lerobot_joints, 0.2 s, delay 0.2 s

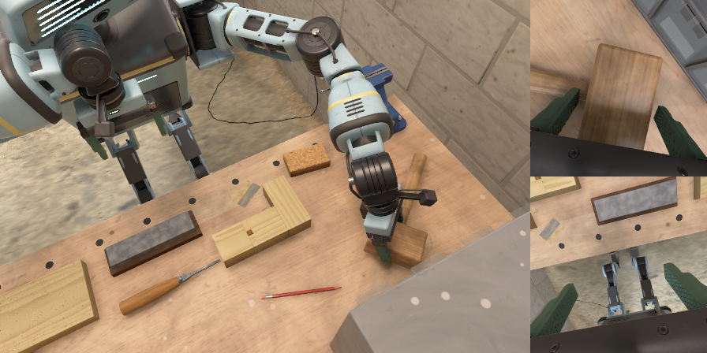R joints 151 16 -83 103 -56 98 -89, 365 -15 255, 0 0 -100, 0 -100 0, 110. L joints 133 35 -118 58 -88 66 -117, 716 398 49, 32 21 -92, 62 -78 4, 95. Torso joints 379. Camera 901 46 827, -50 19 -85, 45 89 -6
{"right_j1.pos": 150.6, "right_j2.pos": 16.5, "right_j3.pos": -82.6, "right_j4.pos": 103.2, "right_j5.pos": -56.4, "right_j6.pos": 97.8, "right_j7.pos": -88.9, "right_grip.pos": 100, "left_j1.pos": 133.3, "left_j2.pos": 35.2, "left_j3.pos": -118.4, "left_j4.pos": 58.1, "left_j5.pos": -88.2, "left_j6.pos": 66.3, "left_j7.pos": -117.2, "left_grip.pos": 87, "t1.pos": 378.9}

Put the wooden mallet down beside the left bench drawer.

{"right_j1.pos": 150.6, "right_j2.pos": 16.5, "right_j3.pos": -82.6, "right_j4.pos": 103.1, "right_j5.pos": -56.4, "right_j6.pos": 97.8, "right_j7.pos": -88.9, "right_grip.pos": 100, "left_j1.pos": 138.9, "left_j2.pos": 35.7, "left_j3.pos": -116.5, "left_j4.pos": 59.1, "left_j5.pos": -87.1, "left_j6.pos": 72.5, "left_j7.pos": -118.4, "left_grip.pos": 87, "t1.pos": 379.0}
